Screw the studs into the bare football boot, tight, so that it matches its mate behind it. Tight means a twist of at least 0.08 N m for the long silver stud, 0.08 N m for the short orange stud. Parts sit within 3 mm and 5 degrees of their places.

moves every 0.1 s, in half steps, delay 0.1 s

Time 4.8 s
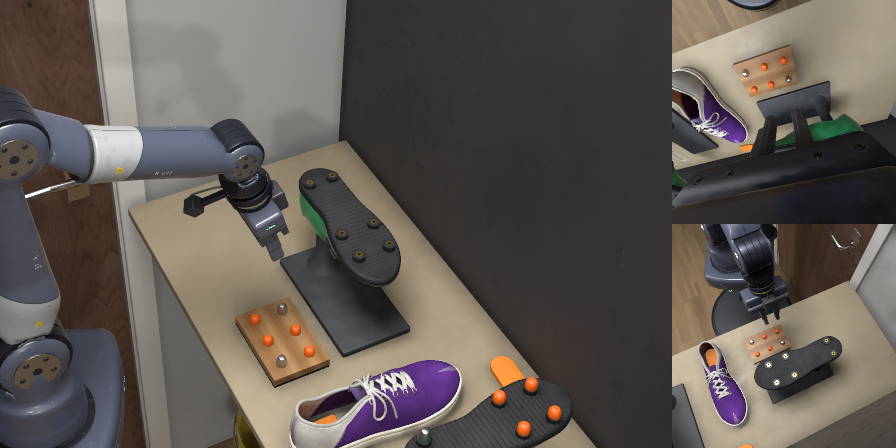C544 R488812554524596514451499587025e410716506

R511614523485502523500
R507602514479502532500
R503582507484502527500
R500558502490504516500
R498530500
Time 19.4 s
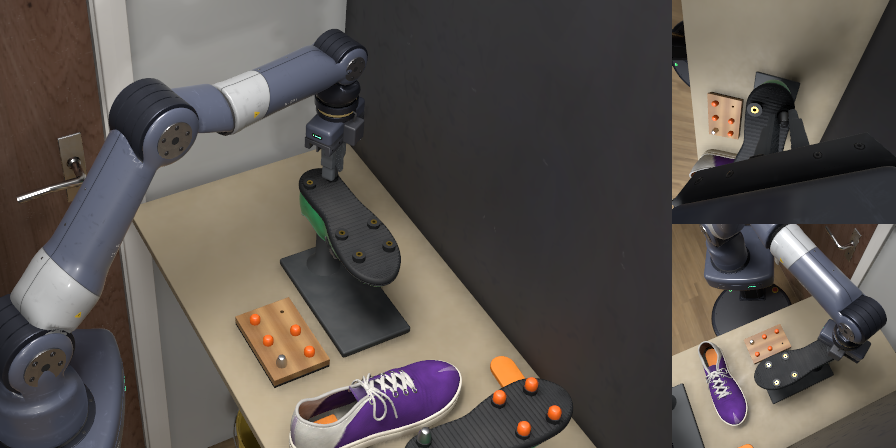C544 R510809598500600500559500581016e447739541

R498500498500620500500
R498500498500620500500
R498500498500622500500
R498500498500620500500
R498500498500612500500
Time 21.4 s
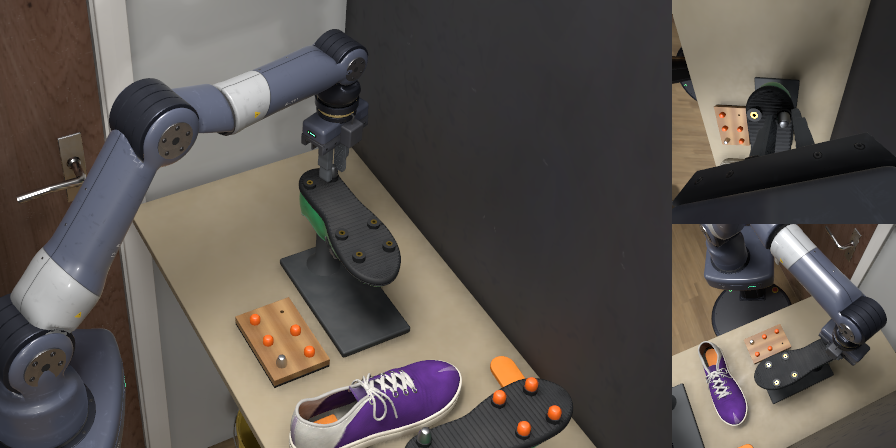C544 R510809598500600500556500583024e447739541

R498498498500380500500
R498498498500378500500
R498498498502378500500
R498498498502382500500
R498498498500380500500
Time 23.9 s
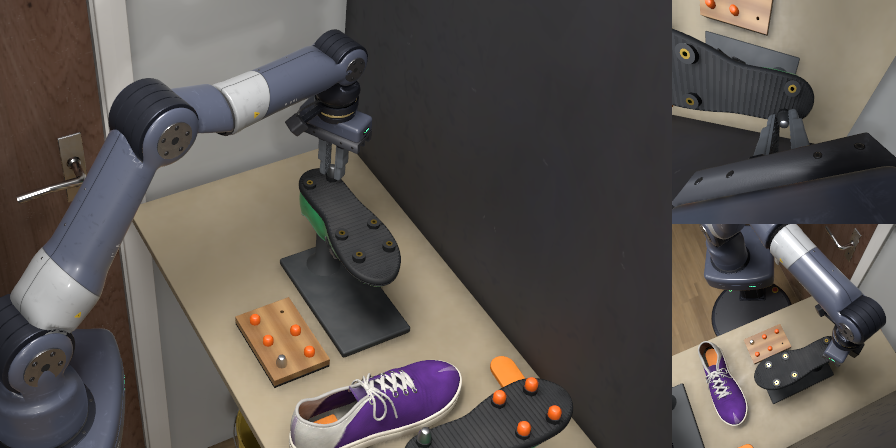C544 R510809598500600500420500560017e447739541

R498500498500620500500
R498500498500620500500
R498500498500620500500
R498500498500620500500
R498500498500618500500
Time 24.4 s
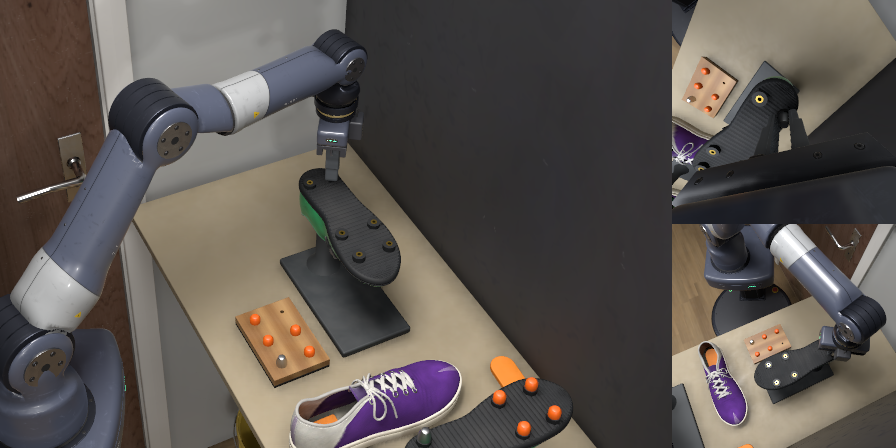C544 R510809598500600500518500598017e447739541

R498500498500620500500
R499500496500618500500
R499500496500620500500
R499500496500622500500
R499500496500620500500
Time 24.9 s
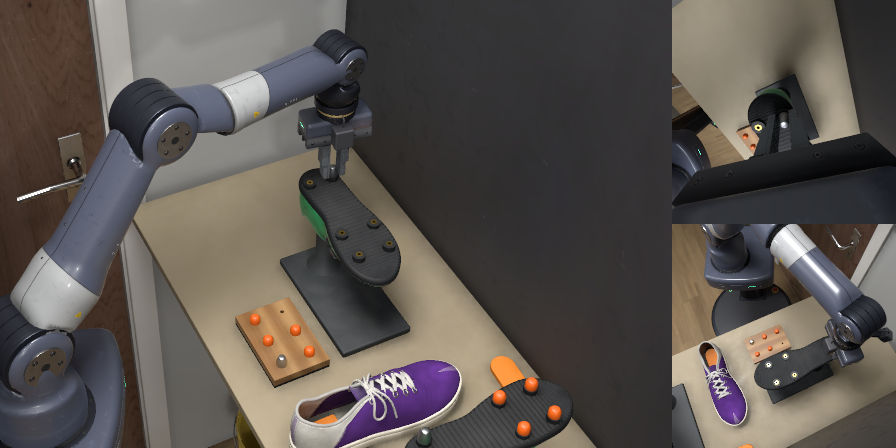C544 R510809598500600500596500527017e447739541

R499500496500622500500
R499500496500612500500
R499500496500572500500
R499500496500524500500
hold
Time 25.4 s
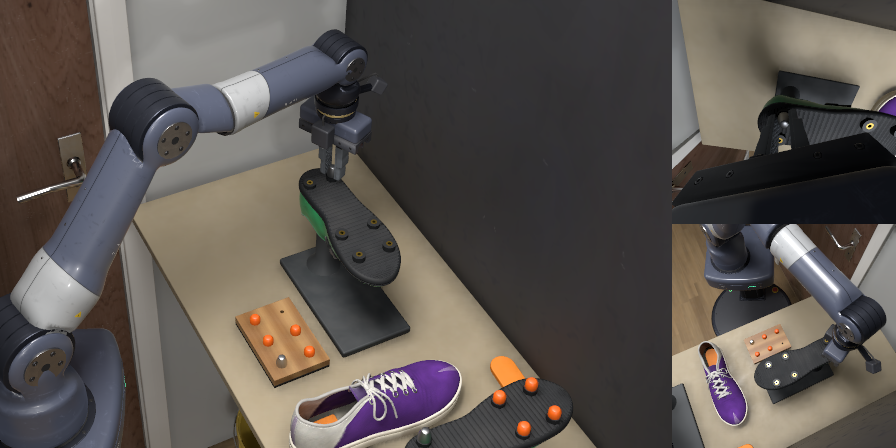C544 R510809598500600500582500443017e447739541

hold
R498500498500500500510
R498500498500494500508
R498500498500452500500
R498498498500404500500
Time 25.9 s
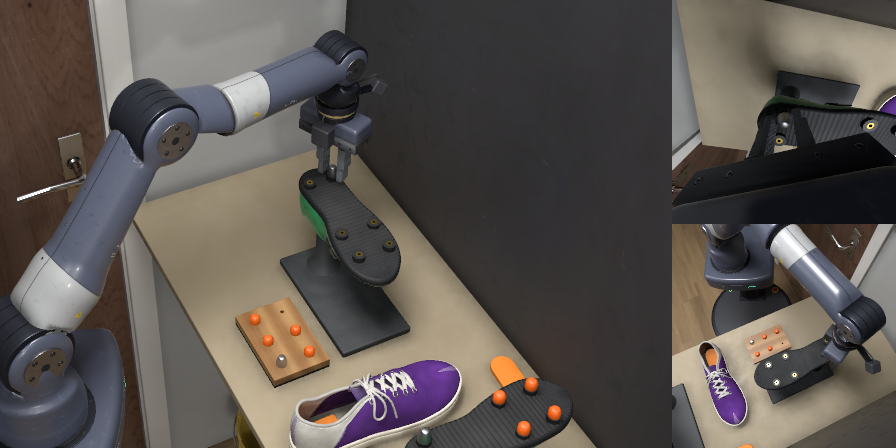C544 R510810598500600500585500447024e447739541

R498498498500382500500
R498498498500380500500
R498498498500380500500
R498496498500378500500
R497498497502380500500
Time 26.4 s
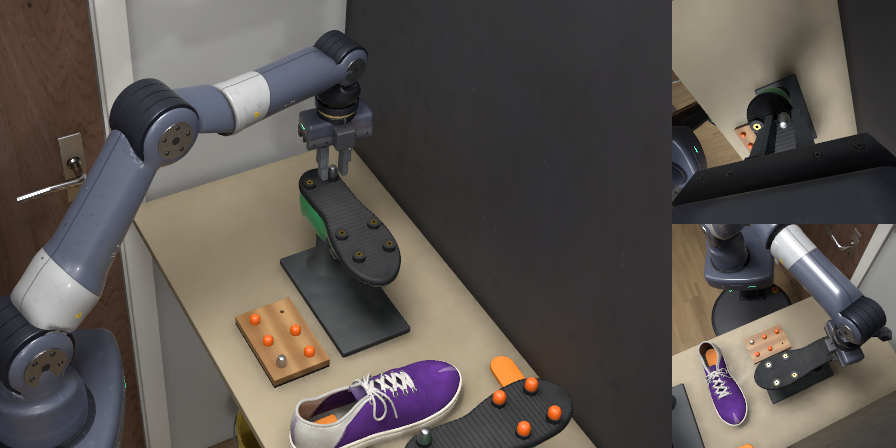C544 R510810598500600500587500550025e447739541

R497498497502380500500
R498498498500380500500
R500498498500380500500
R498498498500382500500
R498498498500378500500
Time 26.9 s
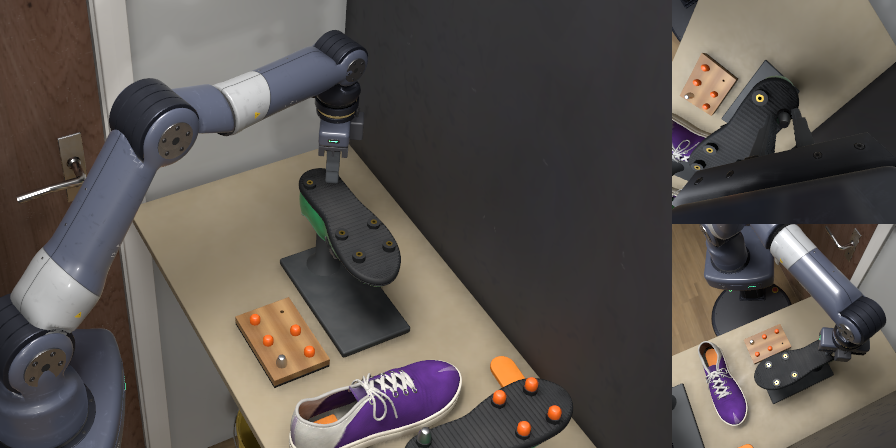C544 R510810598500600500493500600025e447739541

R498498498500380500500
R498498498500380500500
R498498498500380500500
R498498498500380500500
R498498498500378500500
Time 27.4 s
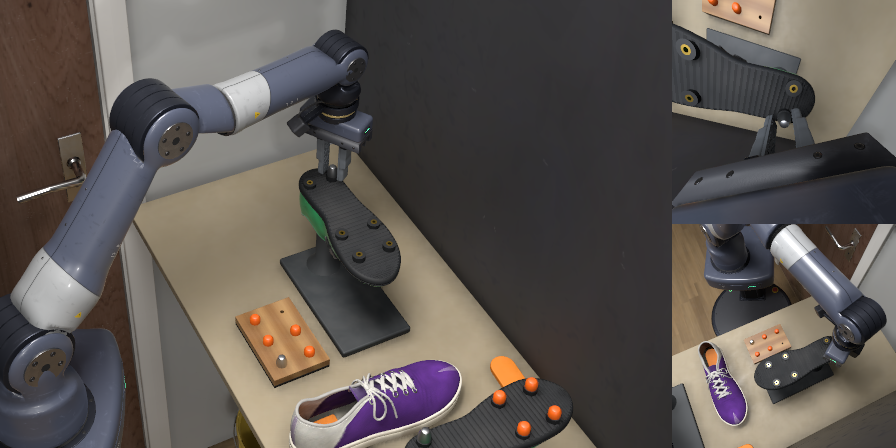C544 R510810598500600500404500527025e447739541

R497498497502378500500
R497498497502380500500
R498498498500382498500
R500498498500380498500
R498498498500380500500
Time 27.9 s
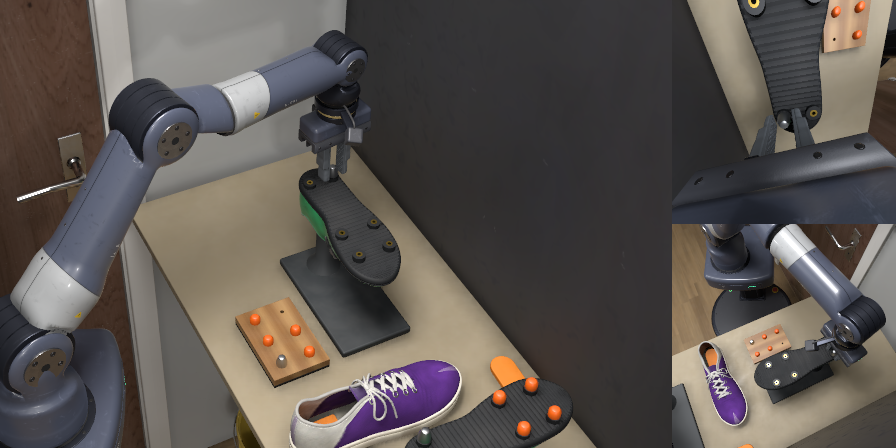C544 R510810598500600500427500432025e447739541

R498498498500380500500
R498498498500388500475
R498498498500428500500
R498500498500482500500
R498500498500544500500
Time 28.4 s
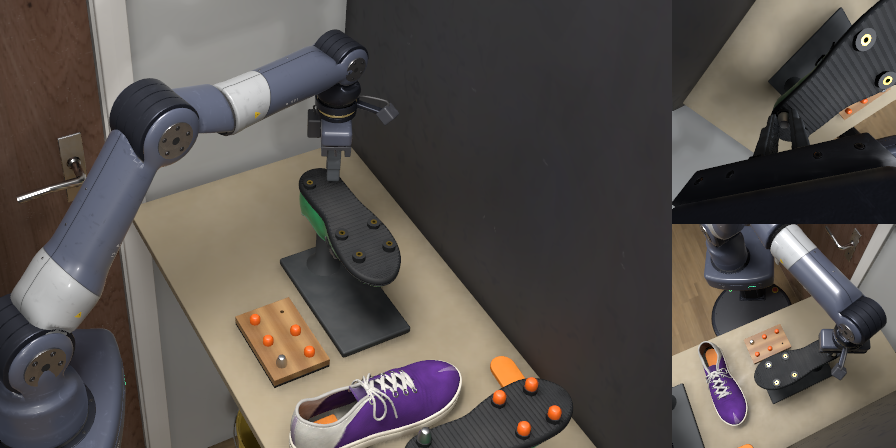C544 R510809598500600500505500400017e447739541

R498500498500594500500
R498500498500618500500
R498500498500622500500
R498500498500620500500
R498500498500620500500
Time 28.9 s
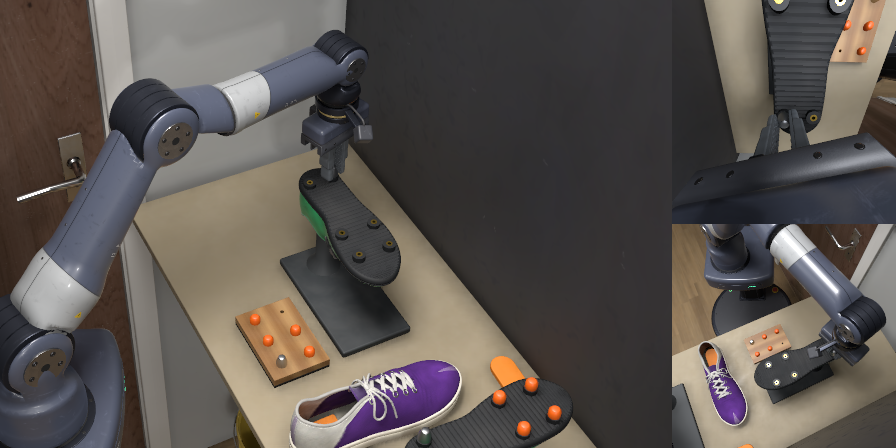C544 R510809598500600500424500435017e447739541

R498500498500620500500
R498500498500620500500
R498500498500618500500
R498500498500620500500
R498500498500620500500
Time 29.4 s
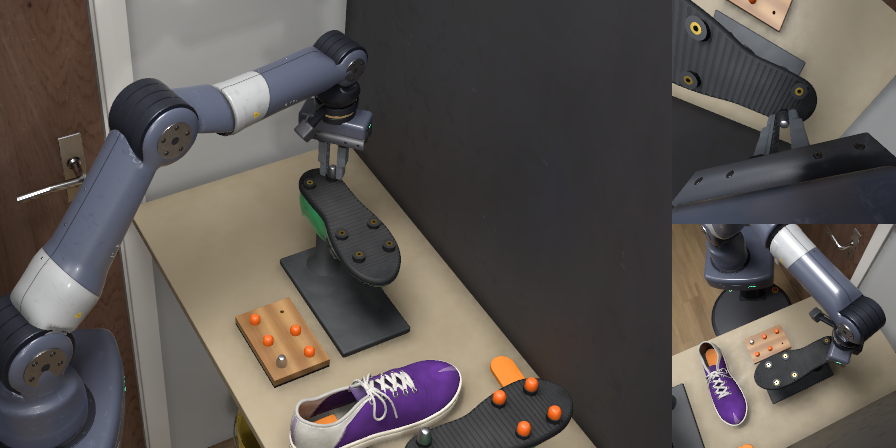C544 R510809598500600500408500539017e447739541

R498500498500620500500
R498500498500618500500
R498500498500620500500
R498500498500622500500
R498500498500620500500
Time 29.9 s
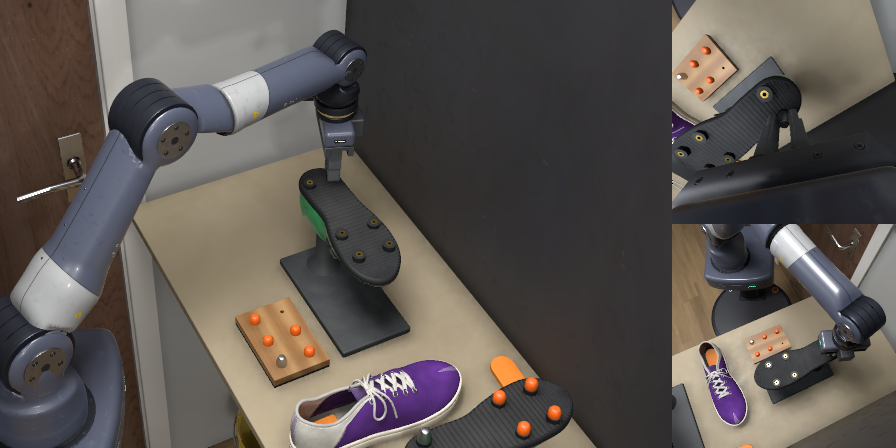C544 R510810598501600500496500600017e447739541

R498500498500622500500
R498500498500622500500
R498500498500620500500
R499500496500622500500
R499500496500622500500
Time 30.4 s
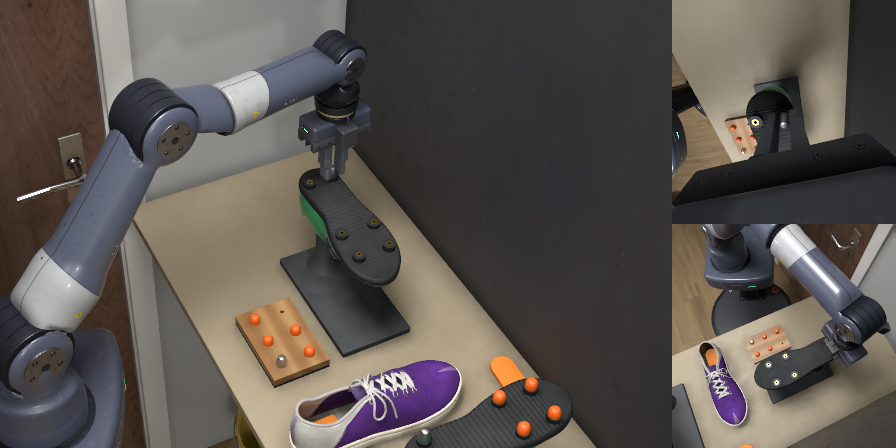C544 R510810598501600500588500547017e447739541

R499500496500620500500
R499500496500618500500
R498500498500614500500
R498500498500570500500
R498500498500526500500
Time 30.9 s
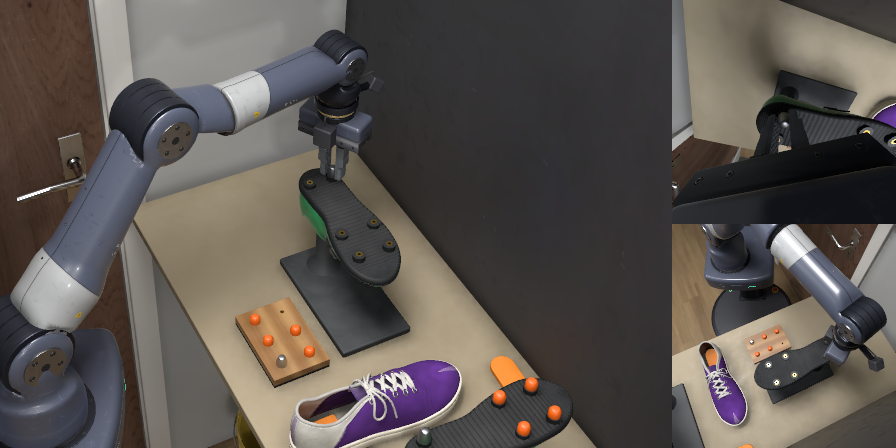C544 R510810598500600500584500446017e447739541

hold
hold
R499500496500500500510
R499500496500494500508
R498500498500452500500
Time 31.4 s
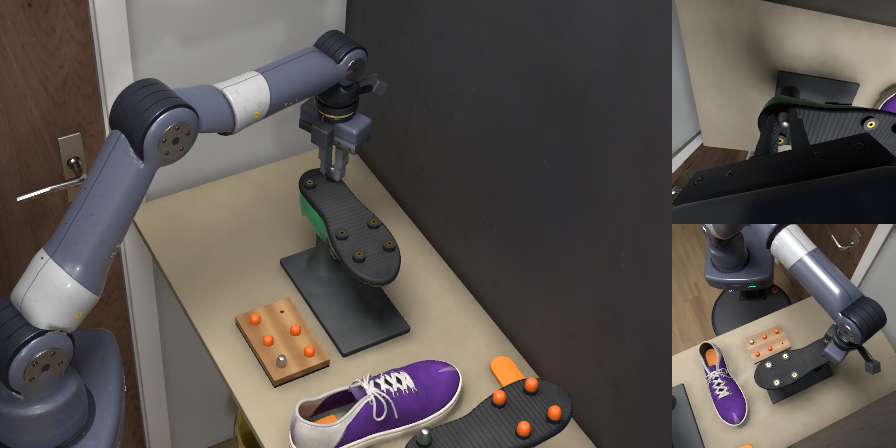C544 R510810598500600500582500442021e447739541

R498498498502404500500
R498498498502384500500
R498498498500380500500
R498498500500380500500
R498498498500382500500
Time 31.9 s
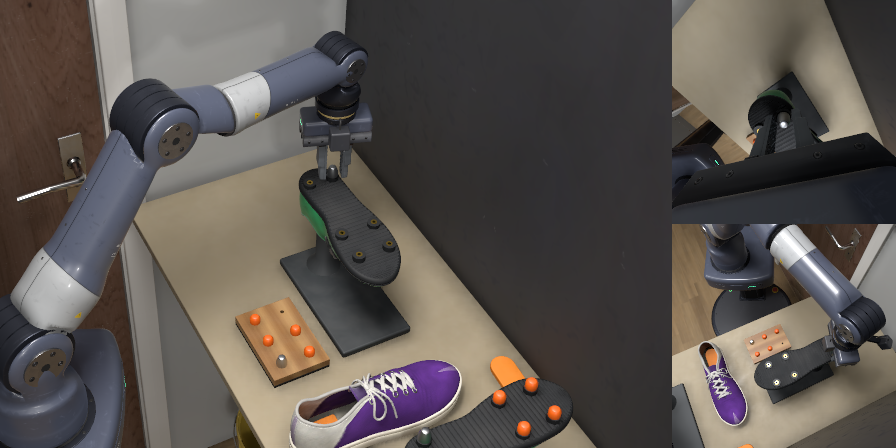C544 R510810598500600500596500529025e447739541

R498498498500380500500
R498498498502378500500
R498498498502378500500
R498498498500380500500
R498498498500380500500
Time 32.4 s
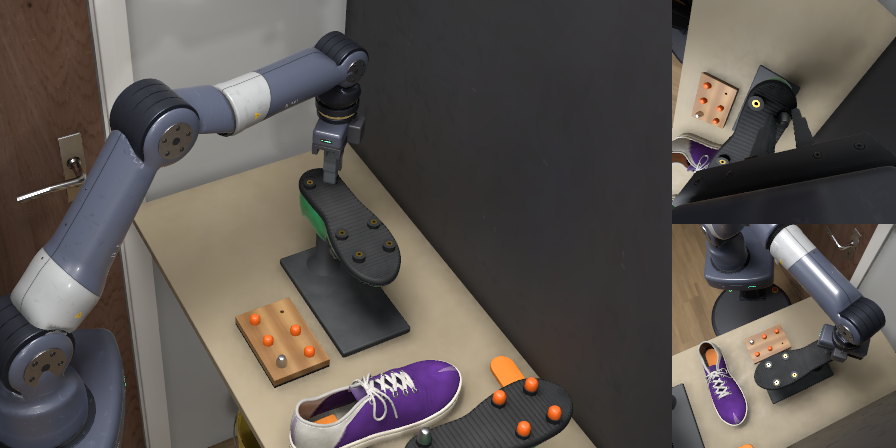C544 R510810598500600500515500599025e447739541

R497498497500380500500
R497498497500382500500
R498498498500380500500
R498498498500380500500
R498498498502378500500
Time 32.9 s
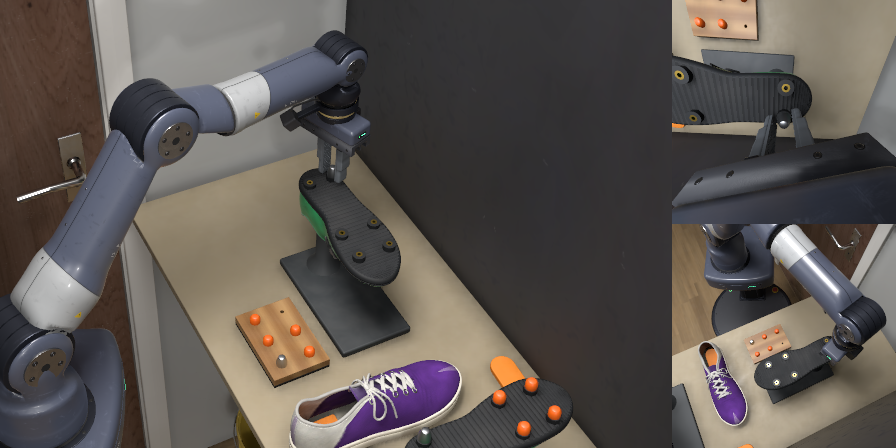C544 R510810598500600500417500556025e447739541

R498498498502380500500
R498498498500382498500
R498498498500380498500
R498498498500378500500
R498498498500378500500
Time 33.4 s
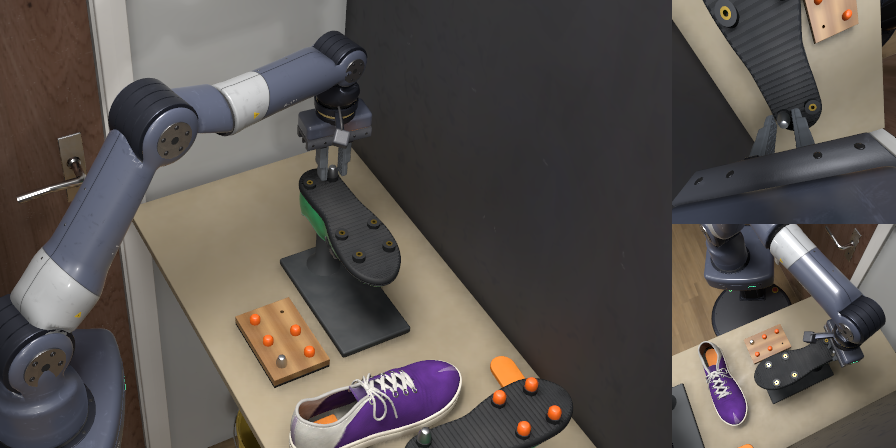C544 R510810598500600500413500451025e447739541

R498498498500378500500
R498498498500382500500
R498498498500388500475
R498498498500426500500
R498498498500478500500
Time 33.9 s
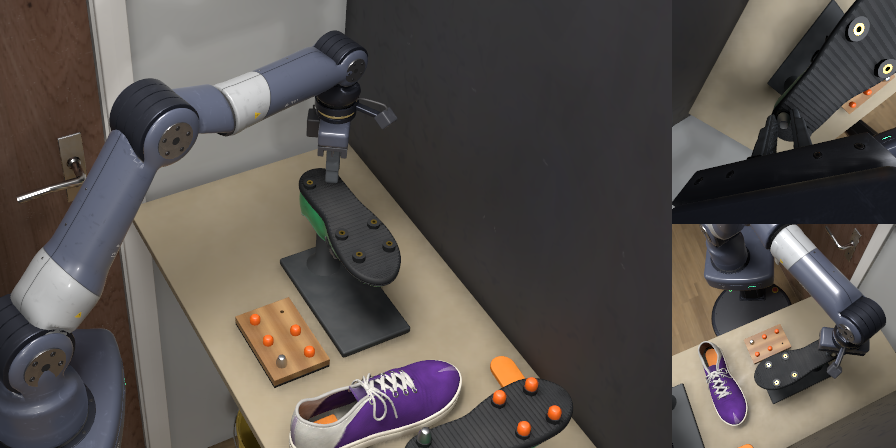C544 R510810598500600500504500400017e447739541

R498498498500544500500
R498498498500596500500
R498498498500616500500
R498498498500620500500
R498498498500622500500
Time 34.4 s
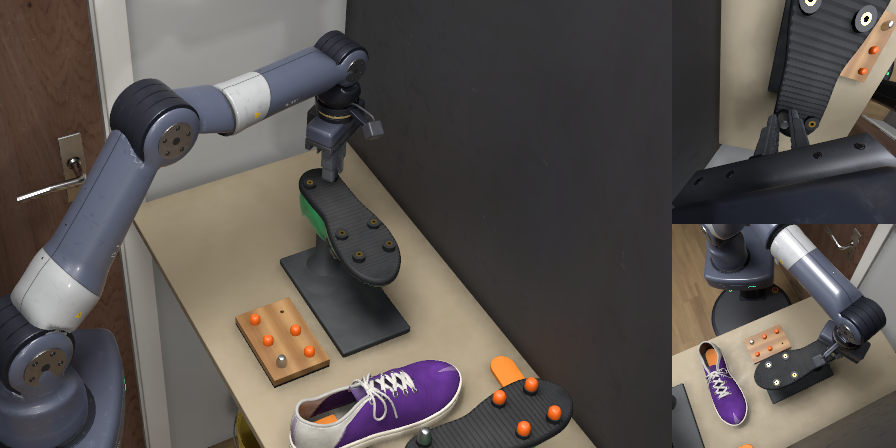C544 R510810598500600500441500419017e447739541

R498498498500620500500
R498498498500620500500
R498498498500620500500
R498498498500618500500
R498498498500620500500
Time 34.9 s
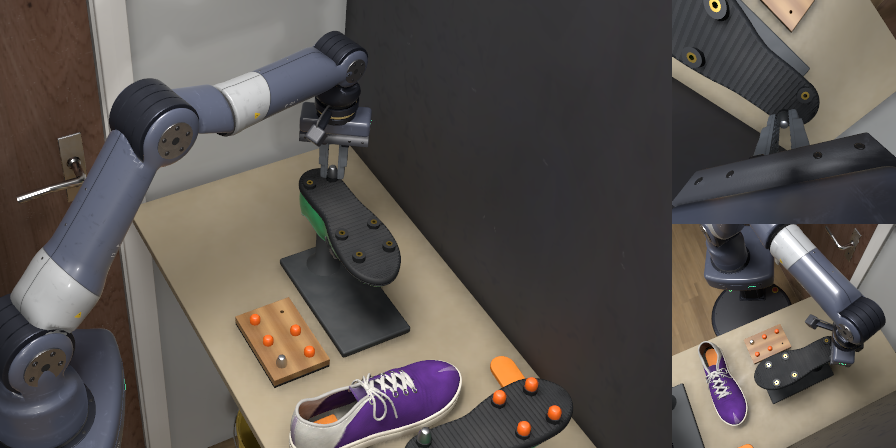C544 R510810598500600500402500519017e447739541

R498498498500620500500
R498498498500622500500
R498498498500622500500
R498498498500618500500
R498498498500620500500
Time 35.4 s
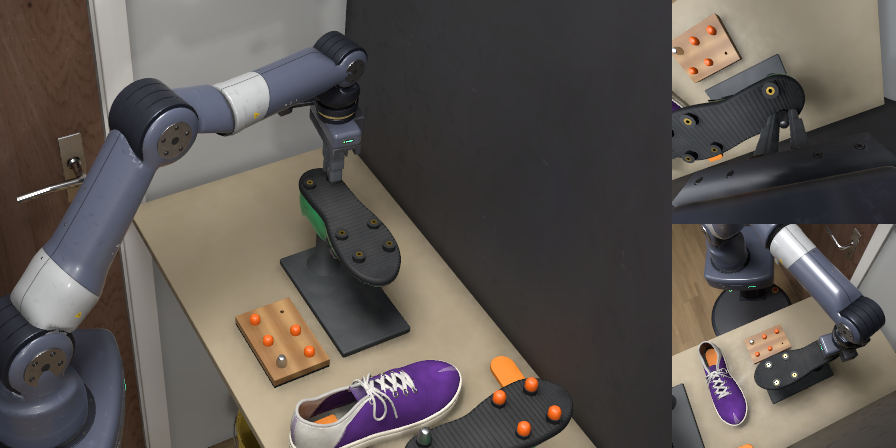C544 R510810598500600500475500597017e447739541

R498498498500620500500
R498498498500620500500
R498498498500620502500
R498498498500620502500
R498498498500620500500
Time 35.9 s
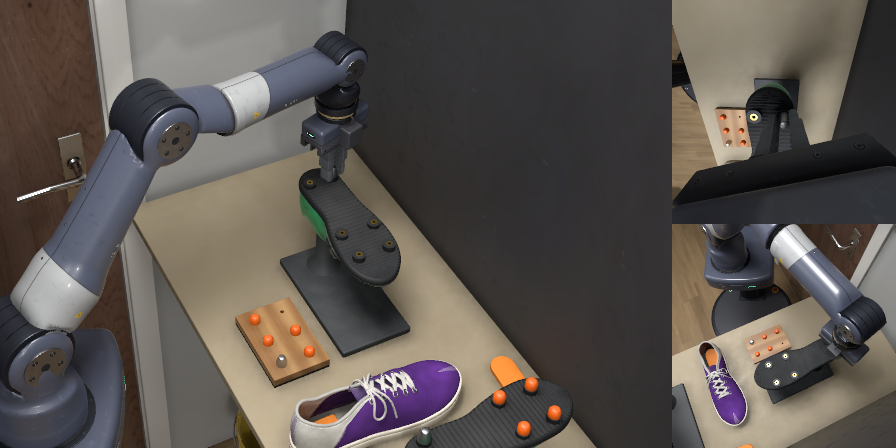C544 R510810598500600500576500565017e447739541

R498498498500620500500
R498498498500622500500
R498498498500620500500
R498498498500612500500
R498498498500570500500
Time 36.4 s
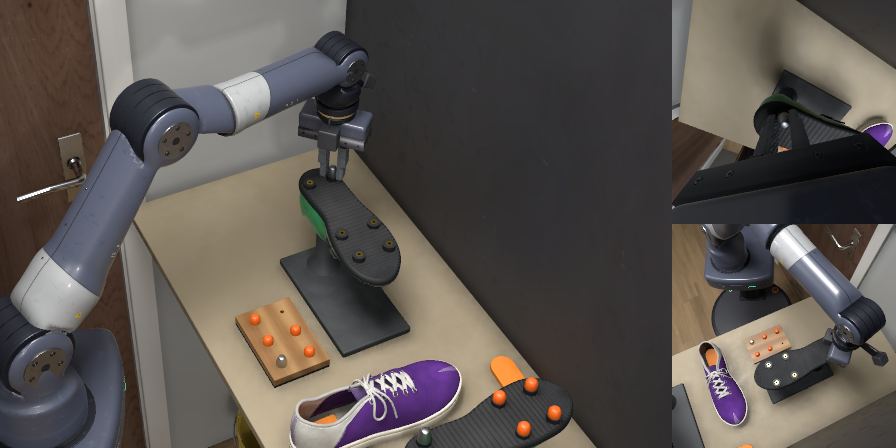C544 R510810598500600500592500461017e447739541

R498498498500526500500
hold
hold
R498498498500500500510
R498498498500500498508
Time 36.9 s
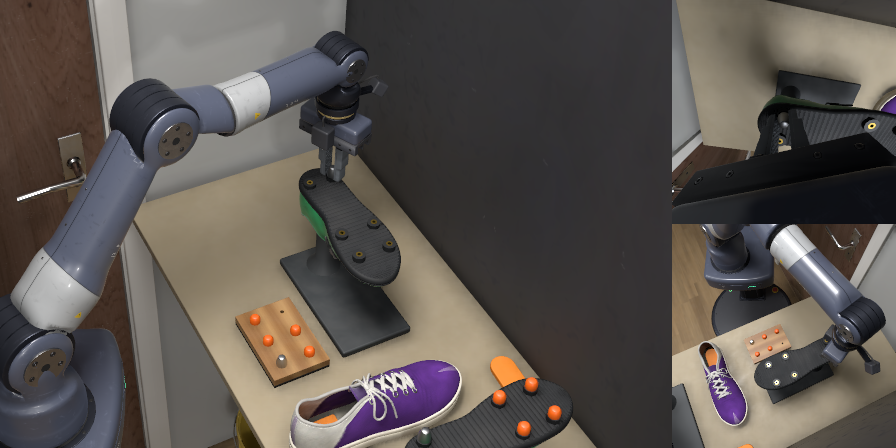C544 R510810598500600500582500443021e447739541

hold
R498498498500500500500
R498496498
R498488498500488500500
R497474493500472498500
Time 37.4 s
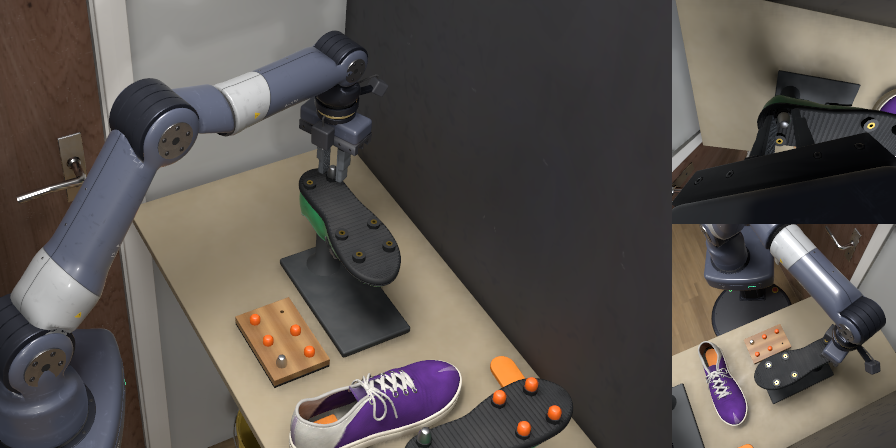C544 R510810598500600500582500443024e447739541

R492452472503448495500
R483436445506428491500
R475446415509422479500
R469470395511426468500
R465494380508428463500
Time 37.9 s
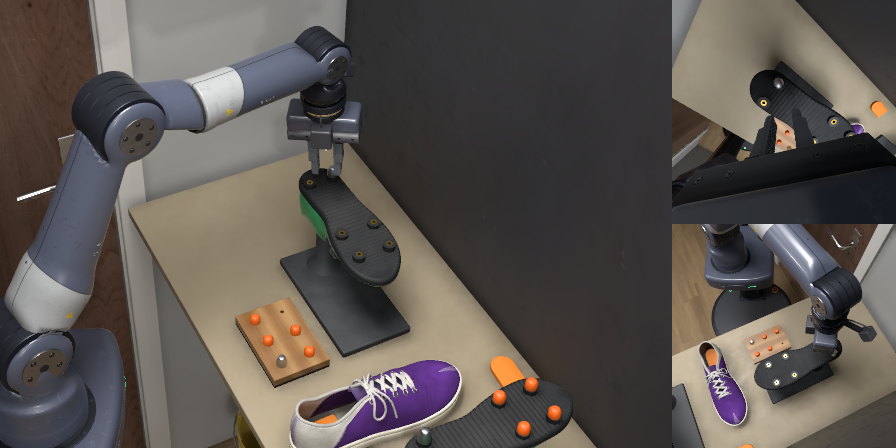C544 R507798585510599507599490496024e438728530

R464510374502426462500
R463532375490426469500
R463548377478426479500
R469568389472428490500
R473584398468428497500
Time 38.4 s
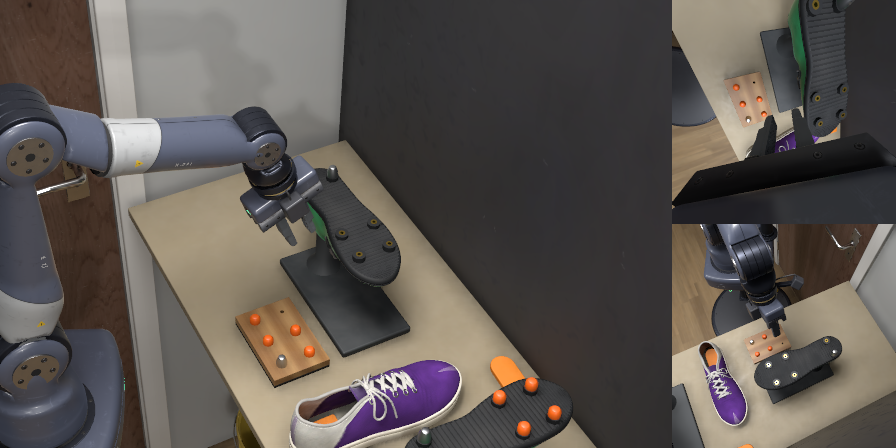C544 R497804552529595516574468560024e412716506

R477600415467424509500
R482610433467418521500
R488612452472416525500
R490608469478412524500
R494588482486418517500
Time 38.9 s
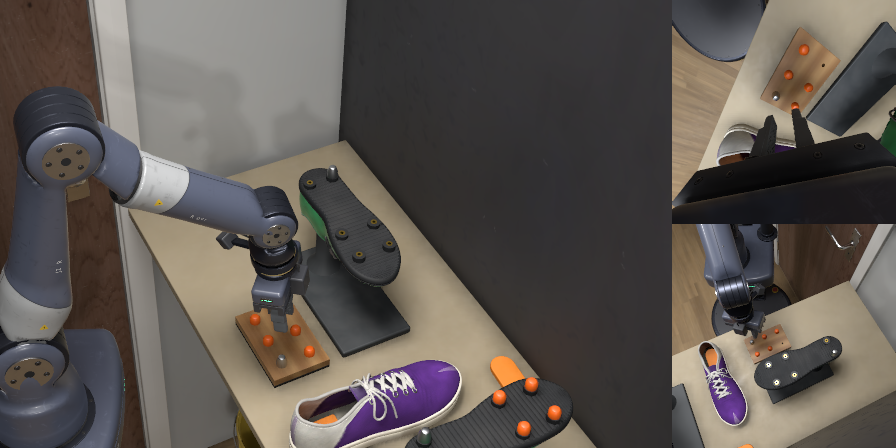C544 R493833534508600504513495599024e424719509

R498564491492432509500
R499540496497454503500
R498520500500474502500
R500506500
R498500500500498500500
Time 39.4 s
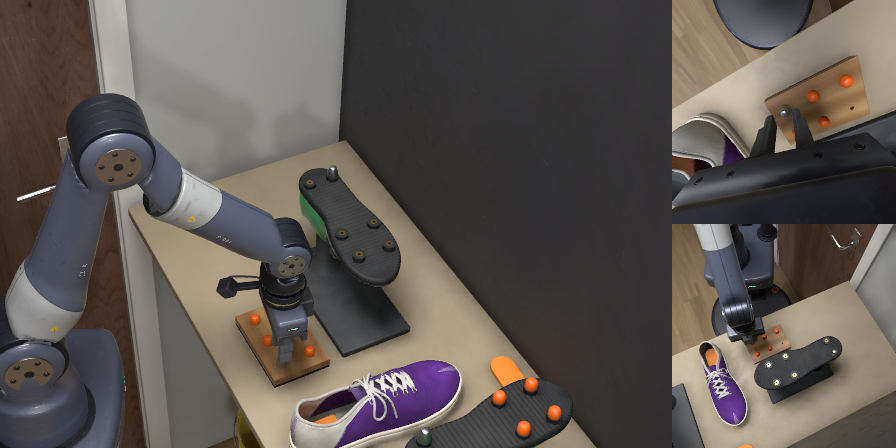C544 R492846532500600500467500594024e438724513

R498498498
hold
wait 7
R498510500
R498522500
R498532500
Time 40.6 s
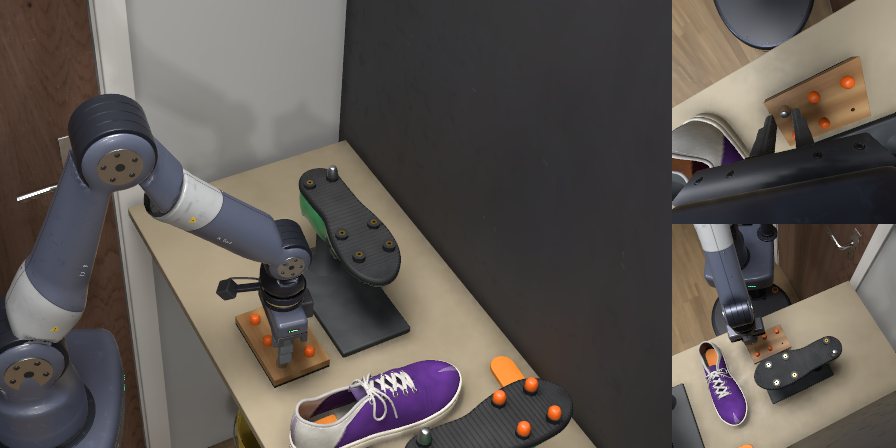C544 R492848532500600500467500594024e439725513

R500530498500498498500
R500522498
R500512498500500500475
hold
hold
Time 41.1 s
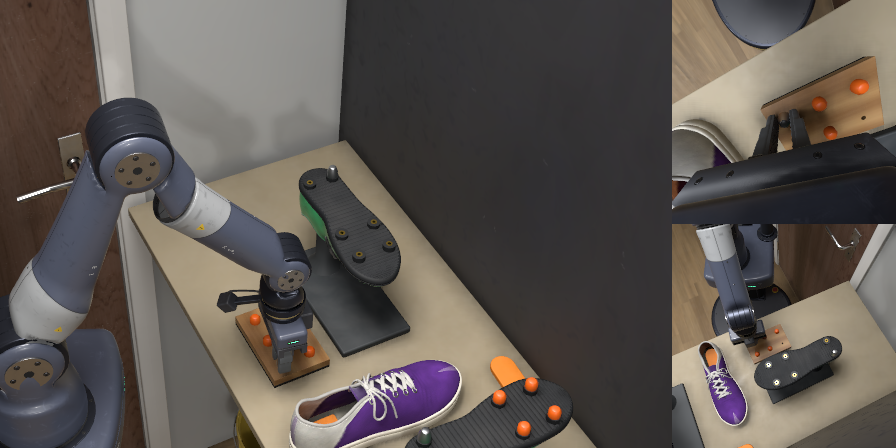C544 R492854532500600500466500594017e443727515

hold
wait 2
R498490500500490500500
R498476500500474498500
R498450502501450494500
R499424504503428488500
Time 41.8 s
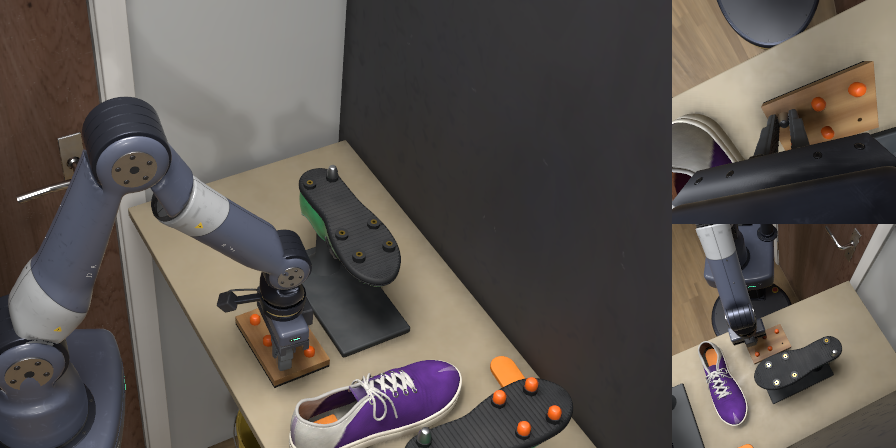C544 R492852532501600500458500591017e442726514

R501408513501416478500
R501398523500408469500
R502396537497402467500
R506402546493402468500
R510406559489400473500
